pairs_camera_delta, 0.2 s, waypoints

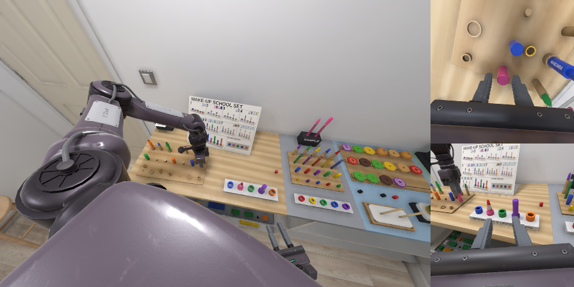R 224 318 545, -17 -63 76, 99 -13 10, 33. L -79 104 806, 0 61 79, -13 -78 61, 34. Base. Head 34 53. Camera 770, 0 -60 -80

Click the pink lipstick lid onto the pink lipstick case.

R: position x=+0 y=+0 z=+0 rotation rx=+0.0 ry=-0.3 rz=+0.5 | L: position x=+0 y=+9 z=+14 rotation rx=+0.4 ry=+0.5 rz=-0.2 | base forward=+0 left=+0 turn_left=+0.0
